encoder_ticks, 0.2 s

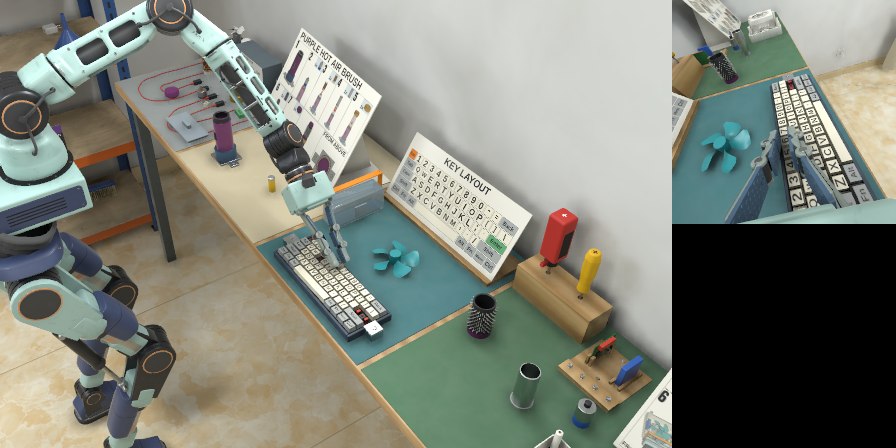R joints 3 65 -35 92 128 -20 124, 500 -452 833, 0 -76 -65, -100 1 -1, 14. Torso joints 367. Base. Camera -103 -1329 1838, 43 63 -65, 83 -56 0
2077,2786,1654,3095,3503,1815,3462,14,367,0,0,2048

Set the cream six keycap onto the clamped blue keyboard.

2077,2786,1654,3094,3503,1814,3461,24,367,0,0,2048
